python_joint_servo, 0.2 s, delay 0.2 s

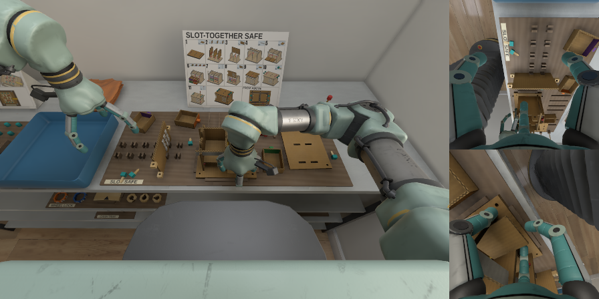R joints 73 20 -84 124 -145 123 121, 350 -41 61, -2 -1 -100, -47 88 0, 65, tips 0 -57 147, 8 5 144, -48 27 147. L joints 98 62 -87 115 -123 121 42, 426 324 198, 0 0 -100, 87 50 0, 134, tips 0 75 147, 65 -37 146, -65 -37 146. Torso joints 380. Base. Head 0 54. Camera 98 2 564, 58 0 -82, 0 -100 0
right.servo_j([1.273, 0.358, -1.465, 2.168, -2.533, 2.148, 2.113])
right.gripper.move(0.065)
right.move_thumb(0.000, -0.057, 0.147)
right.move_index(0.008, 0.005, 0.144)
right.move_middle(-0.048, 0.027, 0.147)
left.servo_j([1.717, 1.089, -1.515, 2.011, -2.152, 2.109, 0.732])
left.gripper.move(0.134)
left.move_thumb(0.000, 0.075, 0.147)
left.move_index(0.065, -0.037, 0.146)
left.move_middle(-0.065, -0.037, 0.146)
torso.move(0.380)
base.move(0.000, 0.000, 0.000)
head.move(-0.001, 0.951)

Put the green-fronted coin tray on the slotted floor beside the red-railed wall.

right.servo_j([1.269, 0.356, -1.466, 2.188, -2.539, 2.154, 2.130])
right.gripper.move(0.087)
right.move_thumb(0.000, -0.052, 0.147)
right.move_index(0.044, 0.025, 0.147)
right.move_middle(-0.044, 0.025, 0.147)
left.move_thumb(0.000, 0.075, 0.146)
left.move_index(0.065, -0.038, 0.146)
left.move_middle(-0.065, -0.038, 0.146)
